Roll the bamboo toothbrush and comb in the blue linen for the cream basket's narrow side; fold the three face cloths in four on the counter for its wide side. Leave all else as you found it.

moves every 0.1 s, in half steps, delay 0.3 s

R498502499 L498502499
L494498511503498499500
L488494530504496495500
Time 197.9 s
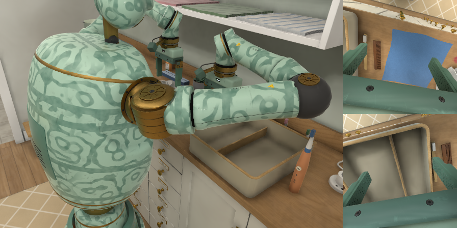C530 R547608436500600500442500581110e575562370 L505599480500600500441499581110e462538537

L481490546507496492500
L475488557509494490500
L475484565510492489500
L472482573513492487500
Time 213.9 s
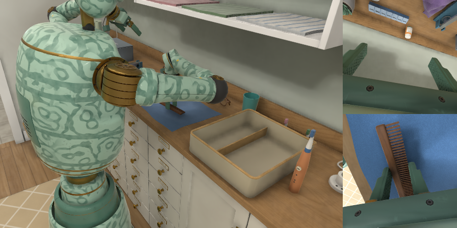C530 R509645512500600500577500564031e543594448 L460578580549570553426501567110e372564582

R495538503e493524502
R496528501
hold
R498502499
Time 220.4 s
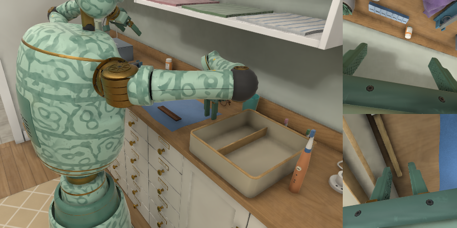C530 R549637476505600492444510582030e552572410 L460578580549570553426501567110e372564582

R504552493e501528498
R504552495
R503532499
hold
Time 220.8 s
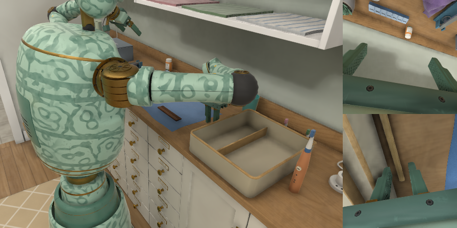C530 R550646474506599491440510579030e552577408 L460578580549570552426501567110e372564582

R498502499
hold
hold
R500506500
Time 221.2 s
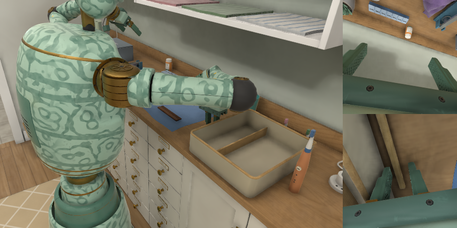C530 R550650473506599492440510579030e552579408 L460578580549570553426501567110e372564582

R500512500
R498514499
R498512499
R500512500
R500510500
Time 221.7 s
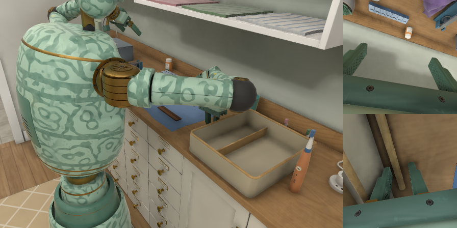C530 R551651473506599492440510579030e552580408 L460578580549570553426501567110e372564582

R500502500
hold
hold
hold
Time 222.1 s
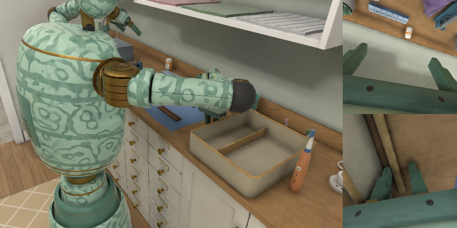C530 R550653473506599492440510579030e552581408 L460578580549570553426501567110e372564582

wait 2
R498500499498498499496
hold
R500502500500500500496
R500502500500500500496
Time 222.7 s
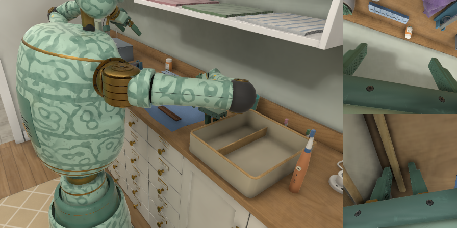C530 R551652474506599492440510579030e552580408 L460578580549570553426501567110e372564582

R500502500500500500496
R500502500500500500496
R498502499500500500496
R498502499500500500496
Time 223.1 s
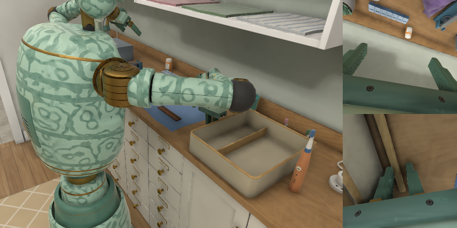C530 R550652474506599491439511579020e552580409 L460578580549570553426501567110e372564582

R500502500500500500496
R500502500500500500496
R501502498500500500497
R498502499500500500497
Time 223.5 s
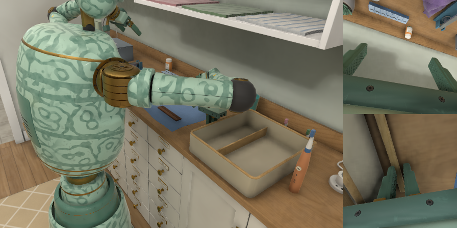C530 R550652474506599491439511579014e552580409 L460578580549570553426501567110e372564582

hold
R500504500
hold
hold
